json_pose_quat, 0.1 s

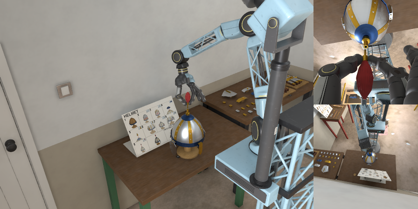R 589 44 387, -33 9 -94, -26 -97 0, 8, tips 0 -19 175, 30 94 176, 0 13 178, -30 94 176. Base. Camera -531 1006 1200, 73 -48 -49, -58 -82 -6
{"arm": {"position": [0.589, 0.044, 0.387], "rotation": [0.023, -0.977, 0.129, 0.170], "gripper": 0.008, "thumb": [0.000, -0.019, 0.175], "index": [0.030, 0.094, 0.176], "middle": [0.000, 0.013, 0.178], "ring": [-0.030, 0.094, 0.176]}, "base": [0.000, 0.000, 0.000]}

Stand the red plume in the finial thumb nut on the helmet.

{"arm": {"position": [0.590, 0.043, 0.383], "rotation": [0.021, -0.976, 0.129, 0.172], "gripper": 0.000, "thumb": [0.000, -0.009, 0.171], "middle": [0.000, -0.004, 0.170]}}
